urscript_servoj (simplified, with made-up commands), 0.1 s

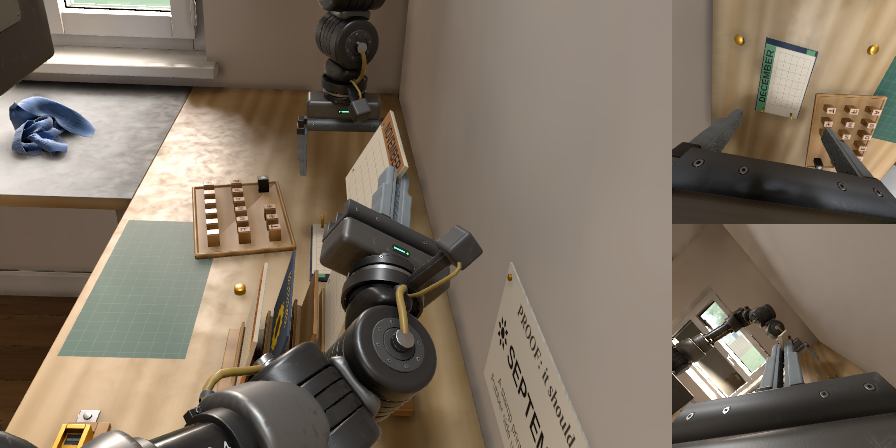R joints 55 37 -88 89 18 39 -85, 547 -41 307, 11 96 25, 88 2 -47, 4. L joints 93 39 -119 102 -63 -3 64, 499 302 145, 0 0 -100, -100 -4 0, 110. Torso joints 809. Base. Camera 484 -581 602, 1 84 -54, 100 1 4
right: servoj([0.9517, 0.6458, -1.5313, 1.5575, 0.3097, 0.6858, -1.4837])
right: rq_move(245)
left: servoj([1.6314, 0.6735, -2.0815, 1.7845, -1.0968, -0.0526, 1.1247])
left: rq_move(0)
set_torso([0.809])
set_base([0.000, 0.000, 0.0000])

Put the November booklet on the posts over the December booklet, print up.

right: servoj([0.9209, 0.6668, -1.5276, 1.6969, 0.2658, 0.5348, -1.3825])
right: rq_move(255)
left: servoj([1.7086, 0.6684, -2.0326, 1.8983, -1.1803, -0.0182, 1.2573])
set_base([0.000, 0.000, -0.0001])
